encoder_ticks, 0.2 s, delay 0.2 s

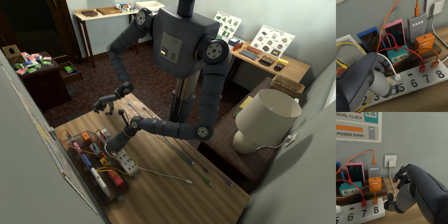R joints 23 44 -78 115 -38 -74 134, 470 -145 142, 58 31 -75, 75 -56 36, 18, tips 17 24 106, 17 70 107, 6 43 74, -10 40 66, -21 39 59. L joints 36 28 -75 92 9 -51 86, 516 24 69, 2 -34 -94, -100 -4 -1, 28, tips 15 -19 124, 14 -79 125, 6 -44 74, -10 -40 69, -21 -39 59. Torso joints 886. Base. Camera 708 497 856, -56 -42 -72, -69 71 12
2313,2546,1157,3353,1619,1201,3574,18,17,24,106,17,70,107,6,43,74,-10,40,66,-21,39,59,2461,2363,1200,3095,2151,1472,3029,28,15,-19,124,14,-79,125,6,-44,74,-10,-40,69,-21,-39,59,886,0,0,2048

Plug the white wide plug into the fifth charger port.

2314,2547,1157,3353,1620,1201,3574,18,17,23,106,17,70,107,6,44,73,-10,40,66,-21,39,59,2470,2466,1208,3248,2189,1419,3032,26,15,-18,124,15,-75,125,6,-44,74,-10,-41,68,-21,-39,59,885,0,0,2048
